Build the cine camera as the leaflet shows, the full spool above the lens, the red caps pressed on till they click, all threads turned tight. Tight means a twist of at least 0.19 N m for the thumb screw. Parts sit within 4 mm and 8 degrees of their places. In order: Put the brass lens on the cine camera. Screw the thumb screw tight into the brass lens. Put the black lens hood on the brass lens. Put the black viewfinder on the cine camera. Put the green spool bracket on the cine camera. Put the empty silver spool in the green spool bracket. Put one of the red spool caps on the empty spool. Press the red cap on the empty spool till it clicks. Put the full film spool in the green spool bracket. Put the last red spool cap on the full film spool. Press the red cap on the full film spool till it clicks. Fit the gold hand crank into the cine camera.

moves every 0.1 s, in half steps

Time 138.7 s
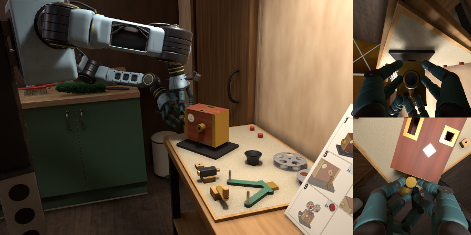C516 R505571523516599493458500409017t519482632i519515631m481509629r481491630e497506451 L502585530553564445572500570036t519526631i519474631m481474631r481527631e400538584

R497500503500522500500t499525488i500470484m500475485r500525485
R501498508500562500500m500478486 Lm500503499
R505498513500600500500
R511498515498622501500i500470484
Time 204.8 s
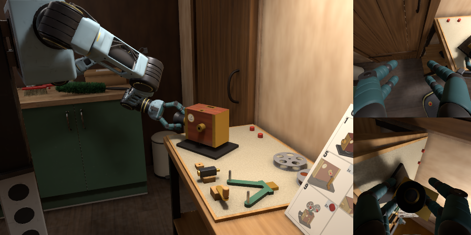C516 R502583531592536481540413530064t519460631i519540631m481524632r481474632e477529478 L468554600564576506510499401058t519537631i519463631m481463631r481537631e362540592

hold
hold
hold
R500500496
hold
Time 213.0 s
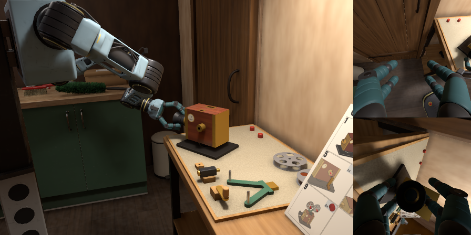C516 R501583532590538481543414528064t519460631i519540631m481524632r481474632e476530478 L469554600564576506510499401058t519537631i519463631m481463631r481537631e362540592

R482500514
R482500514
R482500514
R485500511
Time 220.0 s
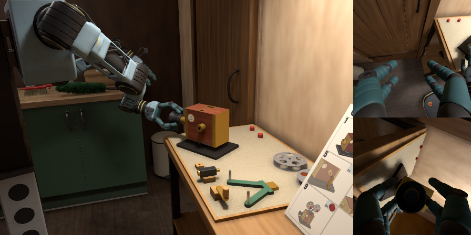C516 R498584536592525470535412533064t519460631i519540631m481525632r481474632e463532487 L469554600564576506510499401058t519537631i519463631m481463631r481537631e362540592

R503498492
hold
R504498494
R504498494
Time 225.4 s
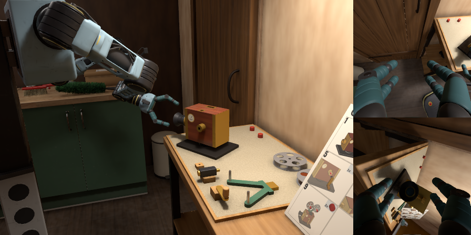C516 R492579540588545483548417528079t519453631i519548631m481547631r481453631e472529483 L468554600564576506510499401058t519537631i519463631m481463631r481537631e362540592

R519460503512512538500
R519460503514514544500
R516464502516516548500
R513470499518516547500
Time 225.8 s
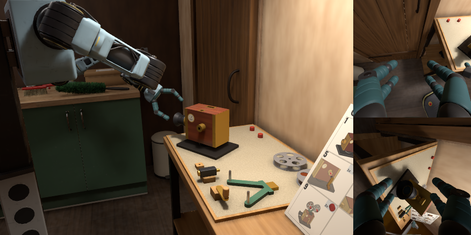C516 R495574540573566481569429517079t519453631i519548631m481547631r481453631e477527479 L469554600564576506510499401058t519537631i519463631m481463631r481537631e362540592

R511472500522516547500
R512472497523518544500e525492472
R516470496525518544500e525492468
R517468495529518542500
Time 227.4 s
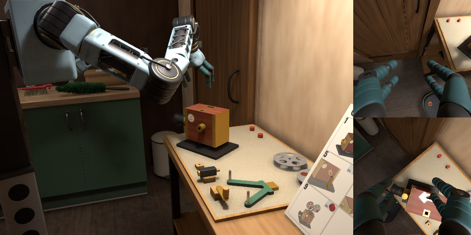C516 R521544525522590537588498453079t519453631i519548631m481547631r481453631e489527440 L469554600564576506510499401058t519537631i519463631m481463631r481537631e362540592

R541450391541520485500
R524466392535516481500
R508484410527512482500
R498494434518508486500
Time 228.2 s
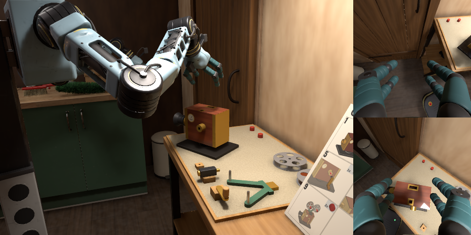C516 R525539506536576554583500444079t519453631i519548631m481547631r481453631e479527411 L469554600564576506510499401058t519537631i519463631m481463631r481537631e362540592

hold
hold
B501497500
B504487500
B508474501
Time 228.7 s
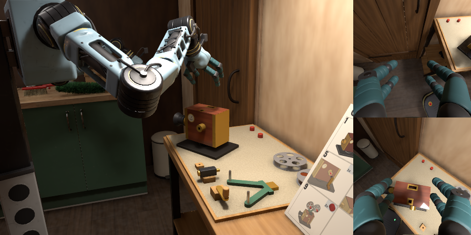C516 R526538505536576553583500444079t519453631i519548631m481547631r481453631e480527409 L469554599565576506510499401058t519537631i519463631m481463631r481537631e363540591

B512460501
B515450501
B517443500
B517440501
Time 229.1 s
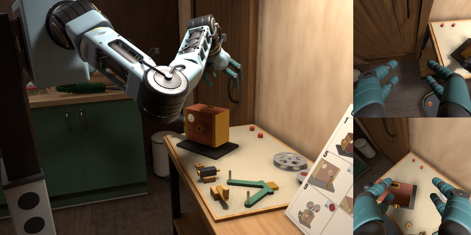C516 R542539491536576554583500444079t519453631i519548631m481547631r481453631e495526396 L485554585564576506510499401058t519537631i519463631m481463631r481537631e378540577

B517441501
B516446501
B514455500
B510466500
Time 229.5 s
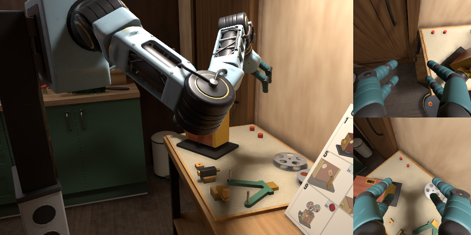C516 R559539475536576554583500444079t519453631i519548631m481547631r481453631e512527381 L502554569564576507511500401058t519537631i519463631m481463631r481537631e395540561

B506480500
hold
hold
hold
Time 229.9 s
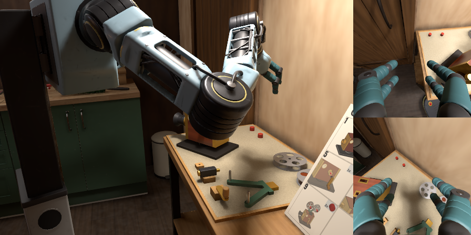C516 R562539472536576554583500444079t519453631i519548631m481547631r481453631e517527377 L505554566564576507511499401058t519537631i519463631m481463631r481537631e398540558

hold
hold
hold
hold
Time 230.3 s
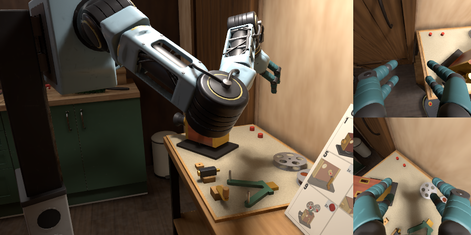C516 R563539472536576554583500444079t519453631i519548631m481547631r481453631e516527377 L505554566564576506511499401058t519537631i519463631m481463631r481537631e399540558

hold
hold
R494504500497496499500t500509500i500491500m500491500r500509500
R492510497493490499500t500512500i500489500m500488500r500512500
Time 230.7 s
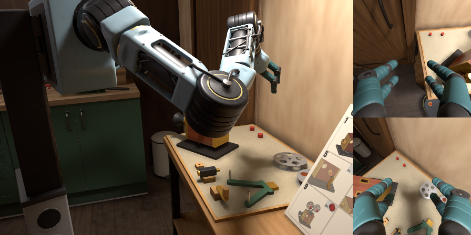C516 R562539472536576554583500445076t519454631i519547631m481546631r481454631e516527377 L505554566564576506511499401058t519537631i519463631m481463631r481537631e399540558

R485520495488480497500t500512500i500489500
R478528494481470497500t500512500i500489500m500488500r500511500
R472536495476462495500t500511500i500488500m500488500r500512500
R467540494474456496500t500505500i500489500m500495500
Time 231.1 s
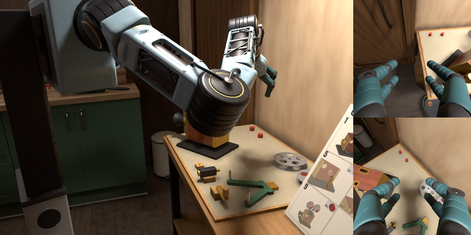C516 R559543472530580551590494457048t519470631i519533631m481532631r481467631e517526377 L505554566564576506511499401058t519537631i519463631m481463631r481537631e399540558

R466544492472454496500t500504500i500495500m500495500r500505500
R466544491472452496500t500503499i500496499m500496499r500504499
R465544489474450496500t500509498i500490497m500487497r500511497
R464542487477450497500t500503499i500494499m500495499r500506499
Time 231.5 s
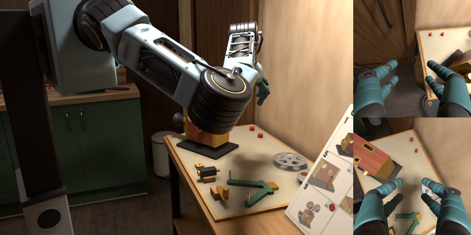C516 R554550470520587545598487483035t519475631i519526631m481526631r481474631e517525377 L505554566564576506511499401058t519537631i519463631m481463631r481537631e399540558

R463540485478448499500t500499500i500500501m500501500r500499500
R463538483478448500500t500496501i500504501
R463536483478448500500m500504501r500496501
R463536483481448501500
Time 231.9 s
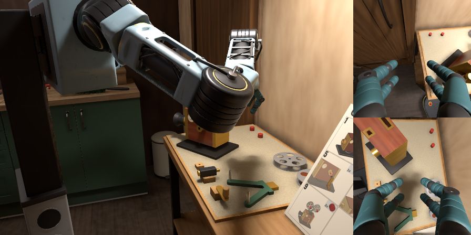C516 R548557468508592538598486513035t519475631i519525631m481525631r481475631e518524377 L505554566564576506511499401058t519537631i519463631m481463631r481537631e399540558

R463536483483446501500
R462534481484446503500
R461532480484446504500
R461530480487446505500
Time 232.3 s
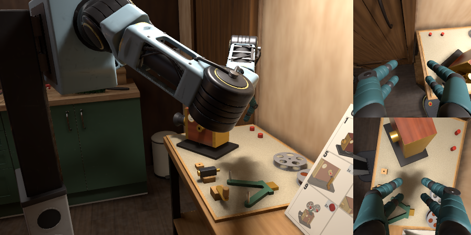C516 R542563465497595530590489543036t519474631i519526631m481526631r481474631e518524377 L505554566564576506511499401058t519537631i519463631m481463631r481537631e399540558

R462530477487446505500
R462528477490446507500
R464528476491446508500
R462526477491446510500
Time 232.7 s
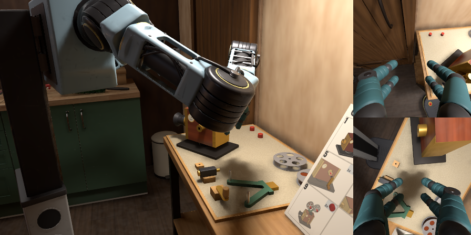C516 R536567461486597522573495568036t519474631i519526631m481526631r481474631e518524377 L505554566564576506511499401058t519537631i519463631m481463631r481537631e399540558

R463524474493444509500
R463522474494444511500
R462522473497444512500
R462520473497446514500
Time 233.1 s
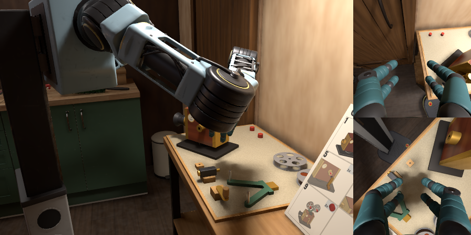C516 R530571457475596513549501587036t519474631i519526631m481526631r481474631e518524378 L505554566564576506511499401058t519537631i519463631m481463631r481537631e399540558

R464518472497446514500
R463516470500446515500
R466516471501448517500
R465516469501448519500
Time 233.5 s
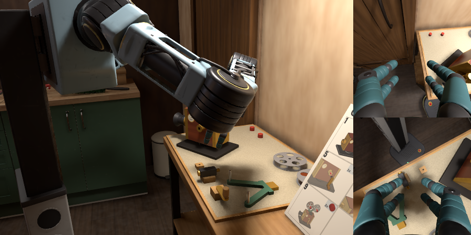C516 R524574452465594503521505598036t519474631i519526631m481526631r481474631e518525378 L505554566564576506511499401058t519537631i519463631m481463631r481537631e399540558

R465514469503448518500
R465512469504448520500
R469516472506452519500
R472522475505458517500
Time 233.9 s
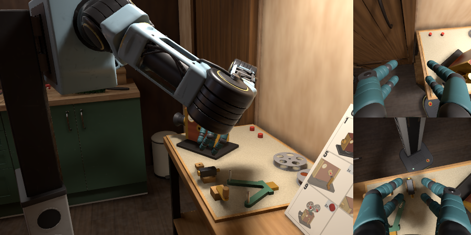C516 R519577447456589494492503600036t519474631i519526631m481526631r481474631e518526379 L505554566564576506511499401058t519537631i519463631m481463631r481537631e399540558

R479532481504470514500
R486538487501480508500
R492538492502490504500
R494530496501494502500
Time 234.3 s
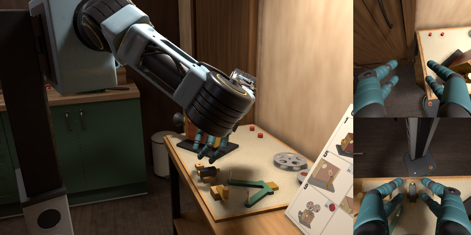C516 R517582445451587489478500598036t519474631i519526631m481526631r481474631e517527379 L505554566564576506511499401058t519537631i519463631m481463631r481537631e399540558

R497520497
hold
hold
hold
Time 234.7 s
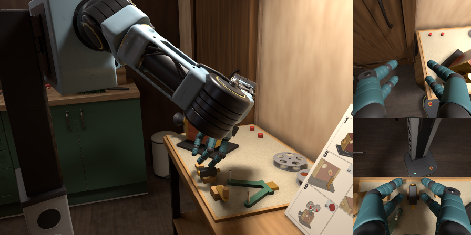C516 R516585445451586488477500597036t519474631i519526631m481526631r481474631e517528380 L505554566564576506511499401058t519537631i519463631m481463631r481537631e399540558

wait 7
R498500501
hold
hold
hold
R497504499
R498512501
R498524501
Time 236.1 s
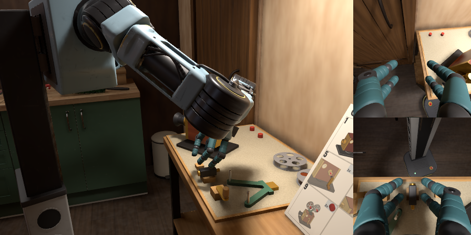C516 R516585445451586488477500597036t519474631i519526631m481526631r481474631e517528380 L505554566564576506511499401058t519537631i519463631m481463631r481537631e399540558

R498532501
R498534501
R497530499500500500500
R497524499
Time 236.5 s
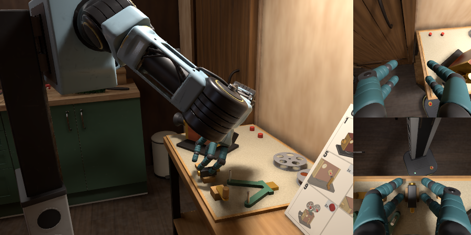C516 R516591445451586488477500597036t519474631i519526631m481526631r481474631e516530381 L505554566564576506511499401058t519537631i519463631m481463631r481537631e399540558

R497516499
R497510499
hold
hold
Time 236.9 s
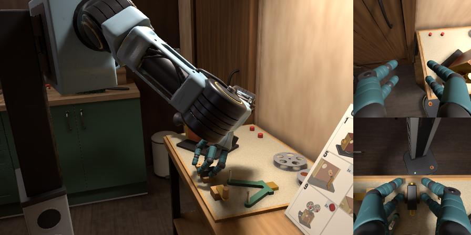C516 R516593445451586488477500597036t519474631i519526631m481526631r481474631e516531382 L505554566564576506511499401058t519537631i519463631m481463631r481537631e399540558

hold
Rm500492500r500508500
Rm500488499r500512499
Rm500488498r500512498
Rm500488498r500512498
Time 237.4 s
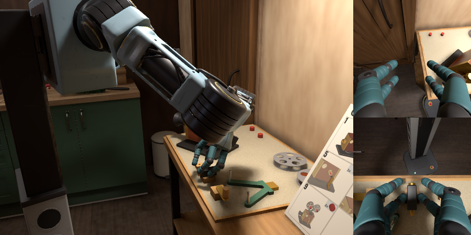C516 R516593445451586488477500597036t519474631i519526631m481517630r481483630e516531382 L505554566564576506511499401058t519537631i519463631m481463631r481537631e399540558

Rm500488497r500512497
Rm500488497r500512497
Rr500512496
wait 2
R499492498
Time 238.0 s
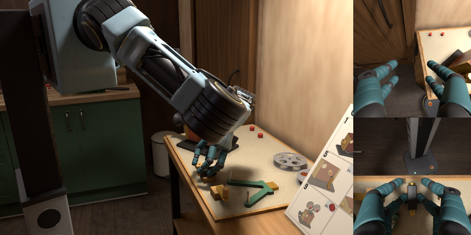C516 R516593445451586488477500597036t519474631i519526631m481516631r481484631e516531381 L505554566564576506511499401058t519537631i519463631m481463631r481537631e399540558

R498482496
R497462499
R497442503502504499500
R498424516500510500500
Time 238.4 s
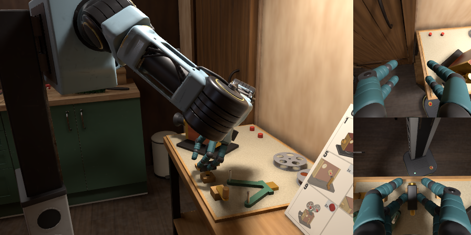C516 R516587445451587489478500598036t519474631i519526631m481516631r481484631e516529380 L505554566564576506511499401058t519537631i519463631m481463631r481537631e399540558

R501414532500520500500
R501410554500532500500
R502410571501542502500
R503408584501548502500
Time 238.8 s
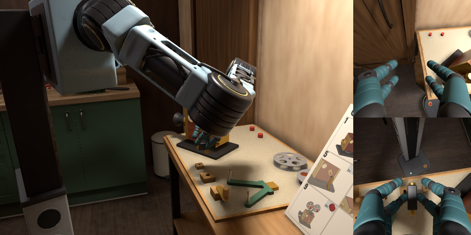C516 R516573454450587498495500600036t519474631i519526631m481516631r481484631e518528382 L505554566564576506511499401058t519537631i519463631m481463631r481537631e399540558

R501410589501552502500
R500412593500554500500
R500416598500556500500
R502426601500556500500
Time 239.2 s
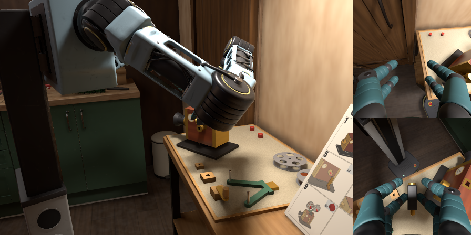C516 R517560468451587510521500598036t519474631i519526631m481516631r481484631e522528390 L505554566564576506511499401058t519537631i519463631m481463631r481537631e399540558

R502436608501556502500
R503448614503556501500
R500458617503556501500
R501472615502552499500
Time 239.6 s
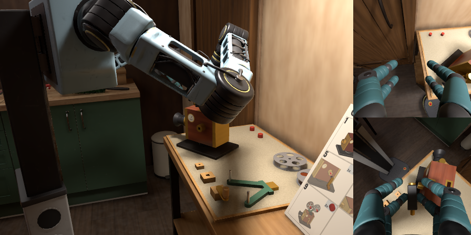C516 R518551488457586526553501585036t519474631i519526631m481516631r481484631e524529402 L505554566564576506511499401058t519537631i519463631m481463631r481537631e399540558

R499482607502548499500
R499498585502538499500
R500512561502530499500
R500522535
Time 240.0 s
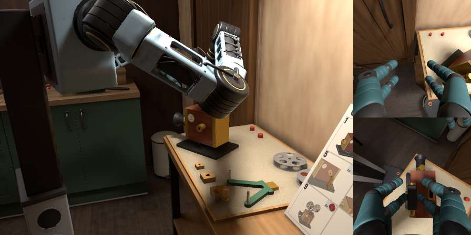C516 R518550502463586534569501572036t519474631i519526631m481516631r481484631e524530413 L505554567564576506511499401058t519537631i519463631m481463631r481537631e399540558

R500526515
R499518503
hold
hold
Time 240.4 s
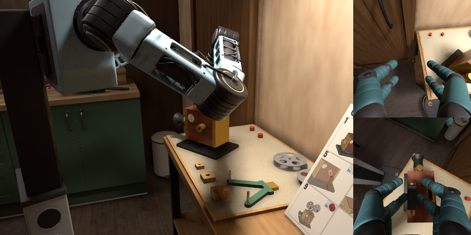C516 R518553504464586536571500571036t519474631i519526631m481516631r481484631e523531413 L505554566564576506511499401058t519537631i519463631m481463631r481537631e399540558

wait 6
R499500498
R499502498
R498504496499502498500
R498506496
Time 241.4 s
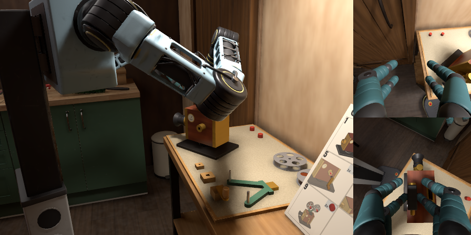C516 R518554504464586536571500571036t519474631i519526631m481516631r481484631e523531413 L505554566564576506511499401058t519537631i519463631m481463631r481537631e399540558

R498508494
R498510496499502498500
R498510496
R498512496
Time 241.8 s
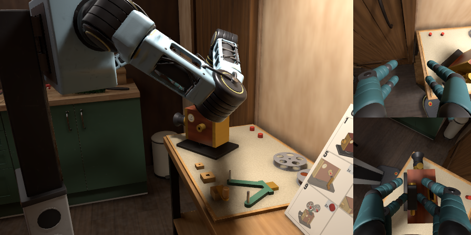C516 R518555503466587535571500570036t519474631i519526631m481516631r481484631e523532412 L505554566564576506511499401058t519537631i519463631m481463631r481537631e399540558

R498512496
R499514498
R499514498
R499514498
